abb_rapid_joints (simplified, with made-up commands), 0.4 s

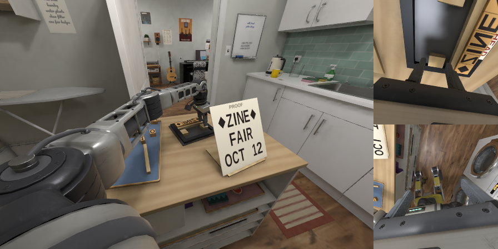R joints 164 32 -117 88 -31 110 -128, 300 -163 430, 0 0 -100, 0 -100 0, 110. L joints 85 44 -80 42 -93 81 158, 602 431 55, 18 -6 -98, 34 94 0, 45. Torso joints 338. Base. Head 45 32. Camera 104 63 414, 60 60 -52, 71 -71 0
T_ROB_R: MoveAbsJ [164.2,32.0,-117.3,88.5,-30.5,110.5,-127.9], v10, fine, tool0;
T_ROB_R: g_MoveTo 110.0;
T_ROB_L: MoveAbsJ [84.8,43.8,-80.0,42.2,-93.3,81.2,157.9], v10, fine, tool0;
T_ROB_L: g_MoveTo 44.7;
Set_torso [338.3];
Set_base [0.0,0.0,0.0];
Set_head [45.0,31.6];

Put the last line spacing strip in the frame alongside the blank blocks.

T_ROB_L: MoveAbsJ [83.3,64.8,-78.7,73.5,-89.5,88.2,140.6], v400, fine, tool0;
